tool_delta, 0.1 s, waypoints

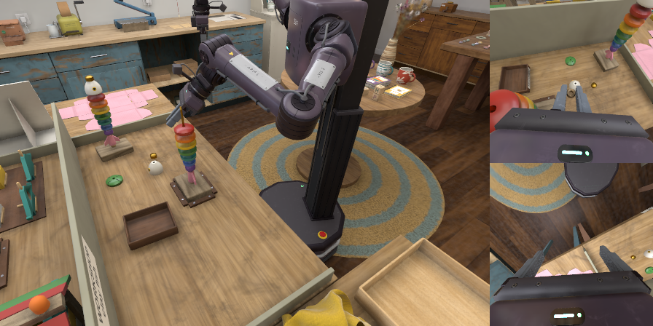R -173 318 1224, -1 100 0, 12 1 -99, 110. L -230 419 752, -69 70 -16, -22 0 97, 17. Camera 626, 0 61 79, 100 0 0

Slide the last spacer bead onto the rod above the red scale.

R499500500500500500500 L572471410471500529496
